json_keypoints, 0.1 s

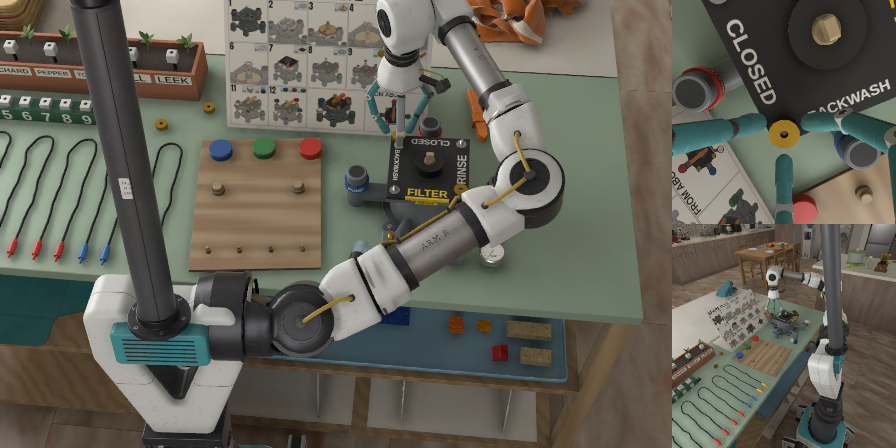R 563 -351 138, 0 0 -100, -53 85 0, 34, tips 0 -24 200, 20 11 200, -20 12 199. Base. Camera -538 -305 1411, 57 4 -82, 4 -100 -2
{"arm": {"points": [562.1, -351.3, 257.5, 576.9, -374.4, 137.6, 548.5, -328.6, 137.4], "thumb": [0.0, -23.6, 199.6], "index": [20.1, 11.3, 199.6], "middle": [-20.2, 11.8, 199.1]}, "base": [0.0, 0.0, 0.000]}

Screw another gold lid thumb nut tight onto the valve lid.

{"arm": {"points": [562.0, -351.3, 257.3, 577.1, -374.3, 137.4, 548.4, -328.7, 137.2], "thumb": [0.0, -23.2, 199.7], "index": [20.6, 10.9, 199.5], "middle": [-19.9, 11.6, 199.5]}}
